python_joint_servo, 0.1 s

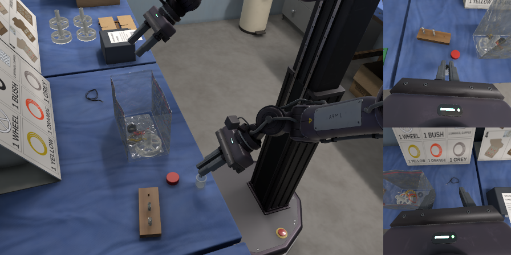R joints 63 61 -132 122 42 -51 -109, 422 -199 186, 76 6 -65, 8 -100 0, 60. L joints 32 56 -117 105 51 -39 -117, 352 210 74, 73 -8 -68, -11 -99 0, 8. Torso joints 916. Base. Camera 613 687 748, -29 -65 -70, -94 34 8
right.servo_j([1.101, 1.061, -2.304, 2.128, 0.735, -0.898, -1.904])
right.gripper.move(0.060)
left.servo_j([0.565, 0.971, -2.043, 1.841, 0.893, -0.680, -2.047])
left.gripper.move(0.008)
torso.move(0.916)
base.move(0.000, 0.000, 0.000)

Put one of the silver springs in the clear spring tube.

right.servo_j([1.101, 1.061, -2.303, 2.127, 0.731, -0.898, -1.902])
left.servo_j([0.554, 0.953, -2.038, 1.798, 0.882, -0.667, -2.023])
left.gripper.move(0.000)
